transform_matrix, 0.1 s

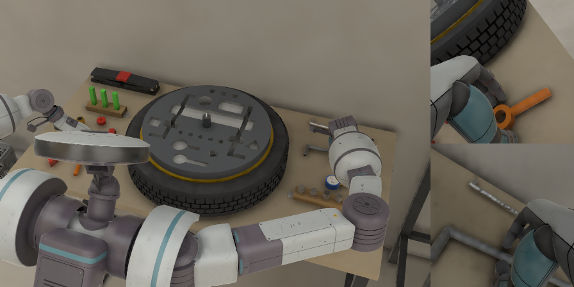R 910 -497 4, 0 1 -100, 100 -10 0, 12, tips 24 35 133, 26 81 135, 8 54 93. L 590 370 21, -1 0 -100, -22 97 1, 58, tips 22 -19 153, 30 -98 155, 6 -98 155. Base. Camera -501 -511 1359, 68 23 -70, 32 -95 0
right matrix: 0.099 0.995 -0.002 0.910 0.995 -0.099 0.006 -0.497 0.006 -0.002 -1.000 0.004; gripper: 0.012; thumb: 0.024 0.035 0.133; index: 0.026 0.081 0.135; middle: 0.008 0.054 0.093
left matrix: -0.975 -0.224 -0.009 0.590 -0.224 0.975 0.004 0.370 0.007 0.006 -1.000 0.021; gripper: 0.058; thumb: 0.022 -0.019 0.153; index: 0.030 -0.098 0.155; middle: 0.006 -0.098 0.155
base: 0.000 0.000 0.000

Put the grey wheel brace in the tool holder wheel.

right matrix: 0.100 0.995 -0.002 0.910 0.995 -0.100 0.006 -0.497 0.006 -0.002 -1.000 0.003; gripper: 0.008; thumb: 0.024 0.039 0.133; index: 0.026 0.077 0.135
left matrix: -0.975 -0.224 -0.008 0.590 -0.224 0.975 0.004 0.370 0.007 0.006 -1.000 0.021; gripper: 0.059; thumb: 0.022 -0.018 0.154; index: 0.030 -0.097 0.155; middle: 0.006 -0.097 0.155
